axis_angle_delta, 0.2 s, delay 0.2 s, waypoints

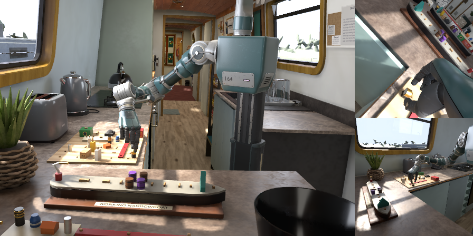R 431 -233 51, 2 4 -100, 59 81 5, 17, tips 15 25 124, 15 69 125, 6 44 74, -10 40 66, -21 39 59. Base. Camera 1281 546 419, -80 -56 -21, -57 82 4

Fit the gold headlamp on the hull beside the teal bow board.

position: 0.0 0.0 -1.2; rotation: -0.62 0.54 0.58 0.4; gripper: 1.7; thumb: -0.1 0.1 0.0; index: 0.0 -0.1 0.0; middle: 0.0 -0.1 0.0; ring: 0.0 0.1 -0.1; little: 0.0 0.0 0.0
base: -0.1 0.0 -0.1
